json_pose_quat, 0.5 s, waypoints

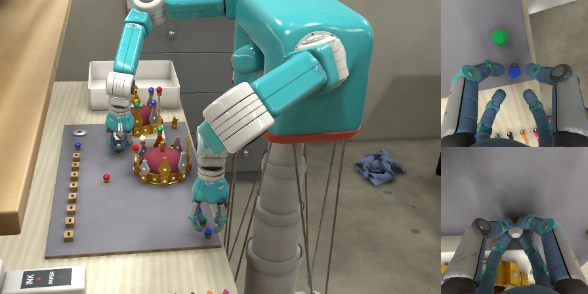R 451 -205 32, 4 -20 -98, 69 -71 17, 16, tips 0 -12 123, 14 0 124, 0 17 124, -15 0 124. L 261 257 53, 0 0 -100, -87 -50 0, 39, tips 0 26 123, 26 0 123, 0 -26 123, -26 0 123. Base. Camera 485 1355 819, -19 -87 -45, -98 19 5
{"right": {"position": [0.451, -0.205, 0.032], "rotation": [0.101, 0.924, 0.369, -0.021], "gripper": 0.016, "thumb": [0.000, -0.012, 0.123], "index": [0.014, 0.000, 0.124], "middle": [0.000, 0.017, 0.124], "ring": [-0.015, 0.000, 0.124]}, "left": {"position": [0.261, 0.257, 0.053], "rotation": [0.001, 0.866, -0.501, 0.000], "gripper": 0.039, "thumb": [0.000, 0.026, 0.123], "index": [0.026, 0.000, 0.123], "middle": [0.000, -0.026, 0.123], "ring": [-0.026, 0.000, 0.123]}, "base": [0.000, 0.000, 0.000]}

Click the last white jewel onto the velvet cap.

{"right": {"position": [0.443, -0.176, 0.086], "rotation": [0.096, 0.895, 0.435, -0.030], "gripper": 0.000, "thumb": [0.000, 0.015, 0.104], "index": [-0.021, 0.000, 0.095], "middle": [0.000, -0.021, 0.094], "ring": [0.019, 0.000, 0.096]}, "left": {"thumb": [0.000, 0.027, 0.123], "index": [0.027, 0.000, 0.123]}}
